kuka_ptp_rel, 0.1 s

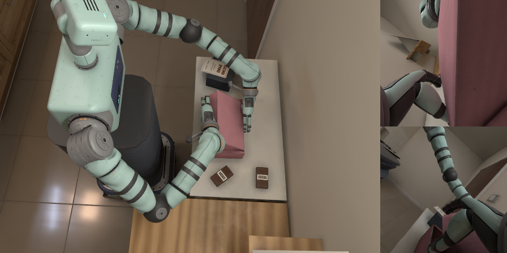R joints 36 36 -45 103 115 -55 -36, 375 17 126, -10 53 -84, 3 85 53, 73, tips 6 -3 104, 17 83 106, 3 83 106. L joints 62 23 -60 49 137 -61 -67, 552 1 55, 5 -31 -95, 1 95 -31, 79, tips 14 7 104, 18 -85 105, 3 -85 106. Torso joints 306. Base. Camera 330 -521 1250, 0 38 -92, 100 2 1

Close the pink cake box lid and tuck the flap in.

R: PTP_REL {A1 0.33, A2 1.59, A3 -0.16, A4 3.19, A5 -2.28, A6 1.70, A7 3.42}
R: GRIP(71.5)
R: SET_thumb({thumb_x 1.1, thumb_y -0.1, thumb_z 0.3})
L: GRIP(80.6)
